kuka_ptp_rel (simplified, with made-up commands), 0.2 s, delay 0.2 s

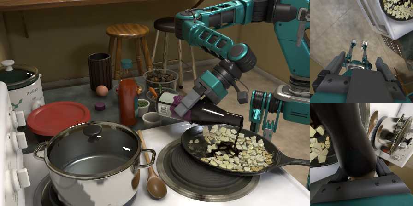R joints 83 40 -88 91 -142 94 -19, 599 -298 103, 50 -53 -68, 74 -14 66, 69. L joints 112 14 -79 99 -66 102 -90, 347 -6 262, 0 0 -100, 0 -100 0, 94. Torso joints 227. Camera 1327 -65 544, -81 -36 -47, -41 91 0

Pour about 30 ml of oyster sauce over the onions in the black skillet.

R: PTP_REL {A1 -0.55, A2 2.40, A3 2.57, A4 0.81, A5 3.15, A6 -3.07, A7 0.40}
R: GRIP(59.3)
